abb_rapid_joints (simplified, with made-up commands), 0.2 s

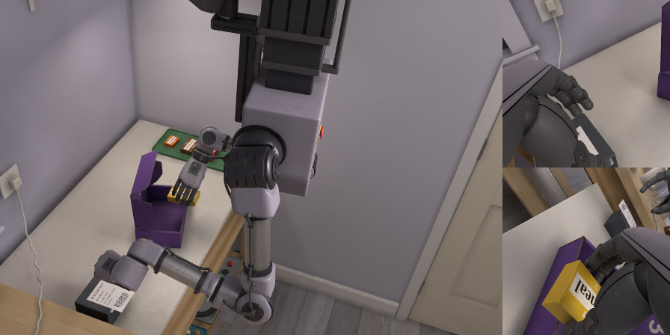R joints -20 5 124 40 -85 -91, 313 -190 124, 31 -2 -95, -1 100 -2, 53, tips 15 12 124, 23 80 126, 5 80 125, -14 79 122, -34 76 110. L joints -15 15 120 44 -65 -10, 388 204 167, -3 -39 -92, -93 35 -12, 56, tips 15 -11 125, 24 -82 126, 5 -82 125, -14 -83 122, -35 -82 110. Torso joints 679. Base. Camera -92 1099 1380, 12 -76 -64, -98 -21 7
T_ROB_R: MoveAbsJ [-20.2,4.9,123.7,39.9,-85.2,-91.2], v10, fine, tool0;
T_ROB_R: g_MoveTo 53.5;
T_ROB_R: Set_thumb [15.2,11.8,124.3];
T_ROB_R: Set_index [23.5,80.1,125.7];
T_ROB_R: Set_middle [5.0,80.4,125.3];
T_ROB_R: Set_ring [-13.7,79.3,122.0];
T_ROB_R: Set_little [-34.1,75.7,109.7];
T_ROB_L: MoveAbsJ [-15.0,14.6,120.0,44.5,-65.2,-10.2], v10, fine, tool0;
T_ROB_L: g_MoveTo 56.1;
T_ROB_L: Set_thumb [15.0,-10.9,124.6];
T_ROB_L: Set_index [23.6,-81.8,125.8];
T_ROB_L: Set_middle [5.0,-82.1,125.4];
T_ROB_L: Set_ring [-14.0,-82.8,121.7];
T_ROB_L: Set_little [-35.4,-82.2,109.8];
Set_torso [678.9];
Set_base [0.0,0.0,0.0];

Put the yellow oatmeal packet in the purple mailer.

T_ROB_R: MoveAbsJ [-15.5,-5.0,120.9,35.1,-95.9,-101.4], v300, fine, tool0;
T_ROB_R: g_MoveTo 38.5;
T_ROB_R: Set_thumb [15.1,24.2,123.3];
T_ROB_R: Set_index [22.5,73.5,125.3];
T_ROB_R: Set_middle [5.0,78.9,125.0];
T_ROB_R: Set_ring [-13.9,76.5,121.7];
T_ROB_R: Set_little [-34.0,76.3,109.7];
T_ROB_L: MoveAbsJ [-15.0,14.5,120.0,44.5,-65.3,-10.2], v10, fine, tool0;
T_ROB_L: g_MoveTo 56.5;
T_ROB_L: Set_thumb [14.8,-10.3,124.8];
T_ROB_L: Set_index [23.8,-81.7,125.7];
T_ROB_L: Set_middle [5.0,-82.2,125.5];
T_ROB_L: Set_ring [-13.9,-82.8,121.7];
T_ROB_L: Set_little [-35.4,-82.4,109.8];
Set_base [0.0,-0.1,0.0];
